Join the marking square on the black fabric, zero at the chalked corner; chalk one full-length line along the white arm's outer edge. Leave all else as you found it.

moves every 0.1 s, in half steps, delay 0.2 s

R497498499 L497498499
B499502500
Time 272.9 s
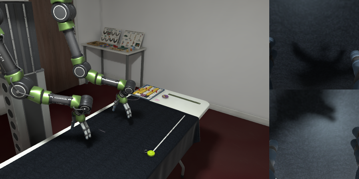C524 R422699536500600500581500442126t500425646i512574647m488574647e354618518 L484699601500600500419500558126t500575645i512426647m488426647e416618602

B498506500
B496512500
B493519500
B491525500
B489531500
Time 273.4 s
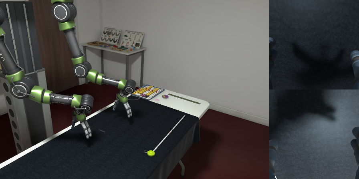C524 R423699539500600500581500442126t500425646i512574647m488574647e355618520 L485699603500600500419500558126t500575645i512426647m488426647e417618605

B487536500
B485541500
R499500503 B484546500
B483551499
B481554499
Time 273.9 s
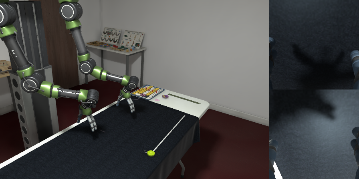C524 R429699559500600500581500442126t500425646i512574647m488574647e360618539 L490699624500600500419500558126t500575645i512426647m488426647e422618623

B480557500
B479560500
B478562500
B477563500
B477564500
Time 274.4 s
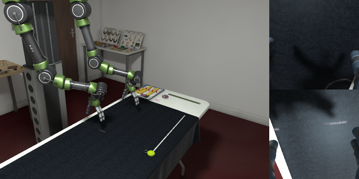C524 R438699591500600500581500442126t500425646i512574647m488574647e369618569 L500699655500600500419500558126t500575645i512426647m488426647e431618653

L498498501 B477565500
B477565500
B478564500
B478562500
B479559499
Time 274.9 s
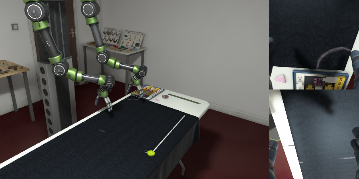C524 R448699627500600500581500442126t500425646i512574647m488574647e379617605 L510699691500600500419500558126t500575645i512426647m488426647e441618689

B480556499
B481553500
B482550500
B484546500
B486541500
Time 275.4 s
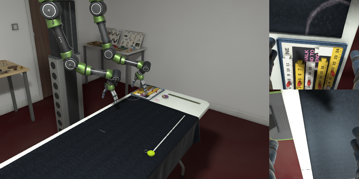C524 R458699658500600500581500442126t500425646i512574647m488574647e389618637 L519699722500600500419500559126t500575645i512426647m488426647e451618721

B488535500
B489530500
B491524500
B494518500
B496512500
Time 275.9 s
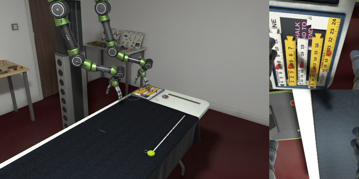C524 R464699680500600500581500442126t500425646i512574647m488574647e396618661 L526699744500600500419500559126t500575645i512426647m488426647e458618745

B498506500
B498506500
B495513500
B489525499
B485537500
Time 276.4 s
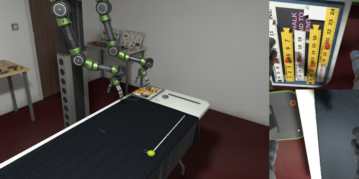C524 R465699684500600500581500442126t500425646i512574647m488574647e397618665 L527699748500600500419500559126t500575645i512426647m488426647e459618749

B481546500
B479552500
B478555500
B478555500
B479551499
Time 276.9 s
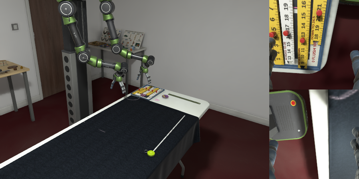C524 R471699709500600500581500442126t500425646i512574647m488574647e402618687 L533699773500600500419500559126t500575645i512426647m488426647e464618771

B481545499
B485537500
B489527500
B494515500
hold
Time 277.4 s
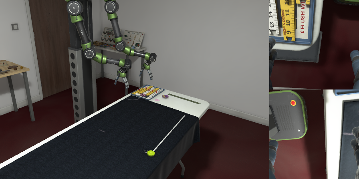C524 R477699734500600500581500441126t500425646i512574647m488574647e409618714 L539699798500600500419500559126t500575645i512426647m488426647e471618798

hold
hold
hold
hold
hold
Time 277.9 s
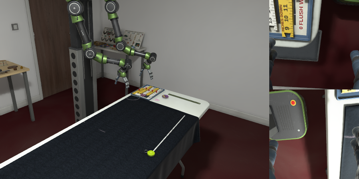C524 R478699735500600500581500441126t500425646i512574647m488574647e410618718 L540699799500600500419500559126t500575645i512426647m488426647e472618802

hold
hold
hold
E499499
E490493
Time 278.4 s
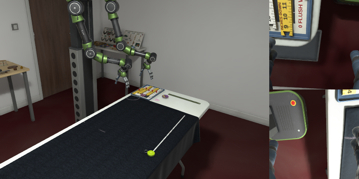C524 R478699737500600500581500441126t500425646i512574647m488574647e410617718 L540699801500600500419500559126t500575645i512426647m488426647e472618802

E477485
E471482
E478486
hold
hold
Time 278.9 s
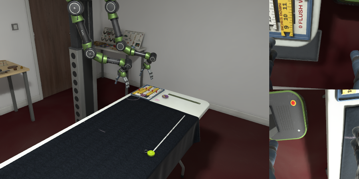C524 R478699736500600500581500441126t500425646i512574647m488574647e410617718 L540699800500600500419500559126t500575645i512426647m488426647e472618802

hold
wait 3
R508492480501506497500 L497496499499504494500t500494500i500506500m500506500
R520486459499512494500 L500494496497510488500t500488500i500512500m500512500
R533476431499520489500 L507492483496520491500t500488500i500512500m500512500
R541470409500526487500 L515490471496530497500t500489500i500511500m500511500
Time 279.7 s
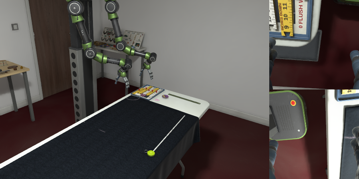C524 R479698735500600500580500440126t500425646i512574647m488574647e410617718 L540699800501600500420501560124t500571646i512430647m488430647e471619802

R543464391499532485500 L521490461496538500500t500489500i500511500m500511500
R543462377499534483500 L522492458496544500500t500489500i500511500m500511500
R538460371497536484500 L521496457494548496500t500489500i500511500m500511500
R529458366497536484500 L520496457496548495500t500489500i500511500m500511500
R519456364495536485500 L518496458495548494500t500489500i500511500m500511500
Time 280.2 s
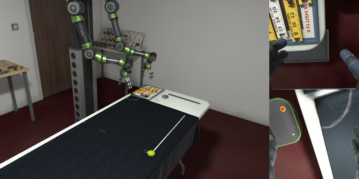C524 R487693718509600500568494427126t500425646i512574647m488574647e410617714 L543697795503600496433505574090t500554646i512447647m488447647e472618801

R512456363494536483500 L515496457497548495500t500489500i500511500m500511500
R505456362492534484500 L513498458497550495500t500489500i500512500m500512500
R496456362493534486500 L512498456498550496500t500488500i500512500m500512500
R489456361491534486500 L511500459498550496500t500488500i500512500m500512500
R481456363491534486500 L511502457498548496500t500495499i500504499m500504499
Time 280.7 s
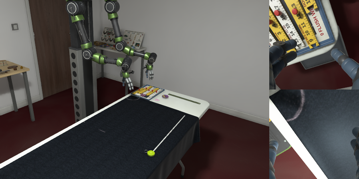C524 R492684690519598494547485413126t500425646i512574647m488574647e409617707 L548697786504600492463509592057t500537646i512464647m488464647e472618799

R473454364491534486500 L510502460501548497500t500486496i500511497m500511497
R466454368491532486500 L509504458501548497500t500496499i500503499m500503499
R458454370489532487500 L507504459501548497500t500488496i500509498m500509498
R452454372489532487500 L505506460502550499500t500503502i500499502m500499502
R444454374488532488500 L503506461504550498500t500495499i500504500m500504500
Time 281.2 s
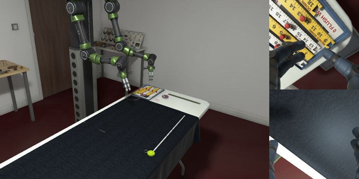C524 R489674659526595483521477405126t500425646i512574647m488574647e406617701 L551698777502600491500509600027t500522644i512477645m488477645e472618796

R440454378489532490500 L504508463505550497500t500506502i500497501m500497501
R432454382489532490500 L503508461505548497500
R425454385489532490500 L504508463505548497500
R419454390487532491500 L503510461506548499500t500502501
R413452393488532493500 L502512463508548498500
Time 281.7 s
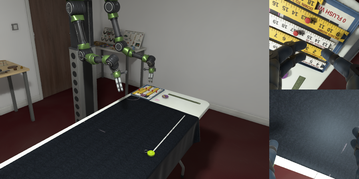C524 R478665633529591470497469405126t500425646i512574647m488574647e402617696 L552700768500600493535506594028t500523645i512478646m488478646e472617793

R410452399488532493500 L503512465508544498500
R404452402488532493500 L501512471505540497500
R401452408486530493500 L501512475505532497500
R396452412486530493500 L500510482504526498500
R391452419487530495500 L499506489
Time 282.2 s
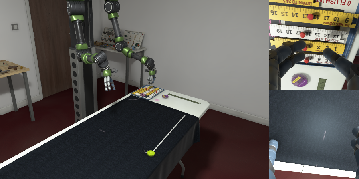C524 R460655611526586457474463411126t500425646i512574647m488574647e398617692 L553702761500600499562501578030t500524646i512477646m488477646e473617791

R389452425487530495500
R394456435488528497500
R403460445488526497500
R418466459490522498500
R435472471493516499500
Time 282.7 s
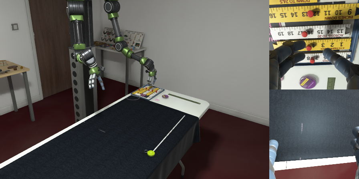C524 R438646594519581445455457422126t500425646i512574647m488574647e393617690 L553704759500600500569500572030t500524646i512477646m488477646e473617790

R459482484496510500500
hold
hold
R498498501
hold
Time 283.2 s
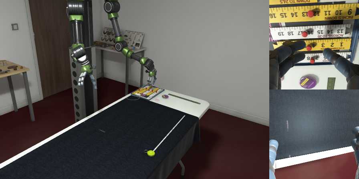C524 R428642589515579440448454428126t500425646i512574647m488574647e391617689 L553704759500600500569500573030t500524646i512477646m488477646e473617790

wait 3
R500496504 L499498503
hold
hold
R497498504
hold
L499500503
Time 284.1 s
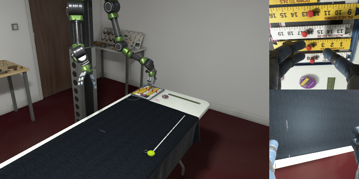C524 R428642589514579440448454428126t500425646i512574647m488574647e391617689 L553703759500600500569500573030t500524646i512477646m488477646e473617790

hold
L501518493
L509550473500502500500
L513570467
L510566475
L503552488500502500500
L499536498
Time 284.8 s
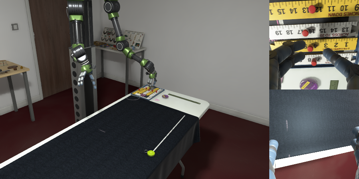C524 R428642589514579440448454428126t500425646i512574647m488574647e391617689 L554710756500600500569500572030t500524646i512477646m488477646e478614786

L498526501
L497518504
R499498503 L498510501
L498506501
hold
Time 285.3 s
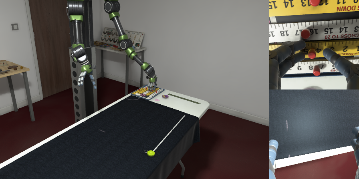C524 R428642589514579440448454428126t500425646i512574647m488574647e391617689 L555718755500600500570500572030t500524646i512477646m488477646e486610781

hold
hold
L499500503t500496500i500503500m500503500
L499498503t500495500i500504500m500504500
hold
Lt500495500i500504500m500504500
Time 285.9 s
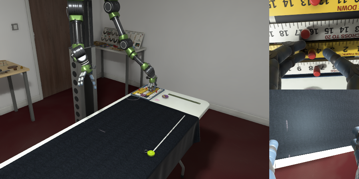C524 R428642589514579440448454428126t500425646i512574647m488574647e391617689 L555719754500600500570499572027t500523645i512478646m488478646e486610780

Lt500495500i500504500m500504500
Lt500495500i500504500m500504500
Lt500495500i500504500m500499500
Lt500495500i500504500
Lt500495500i500504500
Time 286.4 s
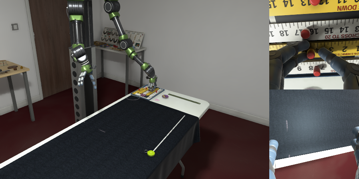C524 R428642589514579440448454428126t500425646i512574647m488574647e391617689 L555718754500600500570500572015t500515645i512484646m488483646e486610781

Lt500495500i500504500
Lt500495500i500504500
Lt500495500i500504500
Li500504500
Lt500501500i500504500
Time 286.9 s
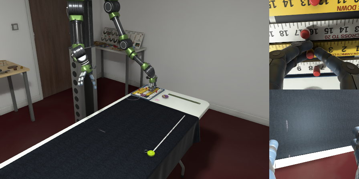C524 R428642589514579440448454428126t500425646i512574647m488574647e391617689 L555718755500600500570500572006t500508645i512490646m488481646e486610781

Lt500501500i500504500
Lt500497499i500500499m500502500
Lt500493498i500502499m500504499
Li500501499
Lt500495498m500505499
Li500502499
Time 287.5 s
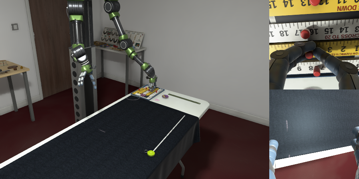C524 R428642589514579440448454428126t500425646i512574647m488574647e391617689 L555718755500600500570500572001t500505645i512494646m488480647e486610781

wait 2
L498492501
L496484502
L498468501t500497499i500501500
L499452503t500498499i500500501m500504498
L499436503m500504499
L499432503
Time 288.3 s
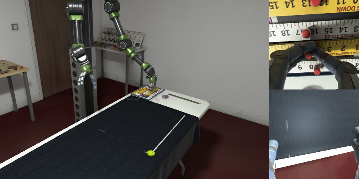C524 R428642589514579440448454428126t500425646i512574647m488574647e391617689 L555717754500600500570500572000t500505645i512494645m488480647e484612782

L499448503i500501499
L498470501t500496499m500505499
Li500502499
Lt500495498m500506498
Li500502499
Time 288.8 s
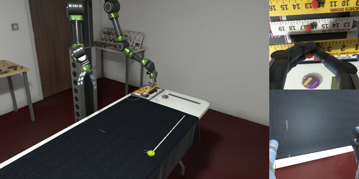C524 R428642589514579440448454428126t500425646i512574647m488574647e391617689 L555706755500600500570500572000t500505645i512494646m488480647e477615787

L499498503
L491496495i500502499
L476494483
L455492466
L435494451
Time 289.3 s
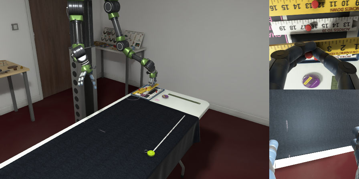C524 R428642589514579440448454428126t500425646i512574647m488574647e391617689 L555705754500600500570500572000t500504645i512495646m488481647e477615787

L419496437
L406498429499502498500
L400498426
L396498426
L393498425500502500500
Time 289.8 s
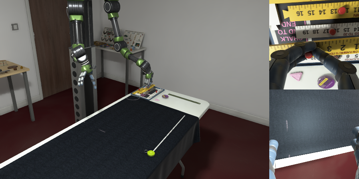C524 R428642589514579440448454428126t500425646i512574647m488574647e391617689 L542704744501600500570499571000t500504645i512495646m488481647e470617786

L392500427
L392500427500502500500
L391500430
L396504435
L404510442
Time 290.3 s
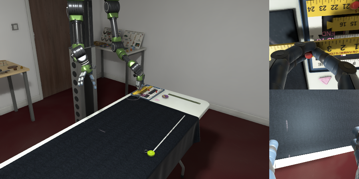C524 R428642589514579440448454428126t500425646i512574647m488574647e391617689 L521704728502600501571498570000t500504645i512495646m488481647e464617783

L420520454
L443528469
L465528483
hold
L493508499
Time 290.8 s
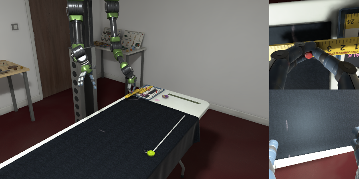C524 R428642588514579440448454428126t500425646i512574647m488574647e391617689 L502708716502600501571498570000t500504645i512495646m488481647e461615776

L498502501
hold
hold
L483506488499502498500
L468514475
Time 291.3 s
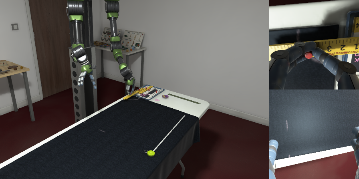C524 R428642589514579440448454428126t500425646i512574647m488574647e391617689 L500710715502600501571498570000t500504645i512495646m488481647e461615775

L457520465498504501500
L453522462
L461524470498502501500
L472522478
hold
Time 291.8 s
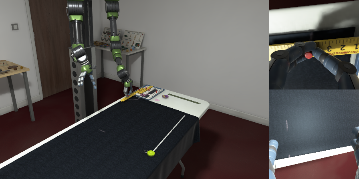C524 R428642588514579440448454428126t500425646i512574647m488574647e391617689 L494714709502600500572499569000t500504645i512495646m488481647e460613769

L492506497
L498502501t500496498
Lt500498499i500501500m500505499
hold
hold
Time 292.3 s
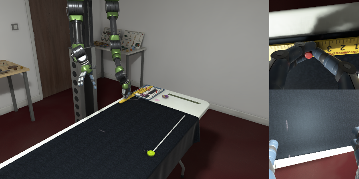C524 R428642589514579440448454428126t500425646i512574647m488574647e391617689 L491716707502600500573499569000t500505645i512495646m488481647e460610763

hold
L499498503500498500500
L499500503
L497502504
L499502503498498501500
L499504503
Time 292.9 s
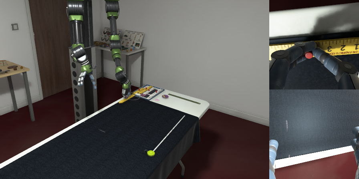C524 R428642588514579440448454428126t500425646i512574647m488574647e391617689 L491717707502600500572499569000t500505646i512495646m488481647e460610763

hold
hold
Lm500503499
Lt500499500i500501500m500501500
Lt500501500i500499500m500499500
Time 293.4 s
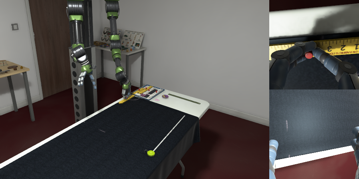C524 R428642588514579440448454428126t500425646i512574647m488574647e391617689 L491717707502600499571500570000t500505646i512495646m488481647e461610762

Lt500502500i500497500m500498500
Lt500504500i500496500m500497500
Lt500505500i500495500m500496500
Lt500511500i500491501m500495500
L499498503m500499500
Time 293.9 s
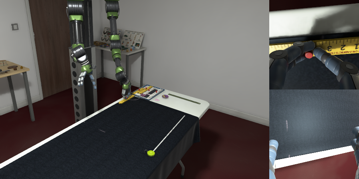C524 R428642588514579440448454428126t500425646i512574647m488574647e391617689 L491717707502600499571500570006t500508646i512492646m488478647e461610762

Lm500502500
Lm500505500
L499496503m500506500
L499490503m500506500
L499482503
